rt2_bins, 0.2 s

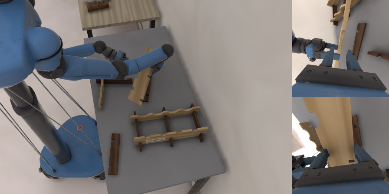R 598 -75 152, -35 35 -87, 62 -61 -50, 81. L 507 -48 192, 61 -61 -50, -36 36 -86, 40. Base. Camera 76 -939 1383, 28 47 -84, 87 -49 2

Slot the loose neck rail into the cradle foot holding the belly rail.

0 128 128 128 128 128 128 76 139 116 118 127 127 130 174 128 128 128
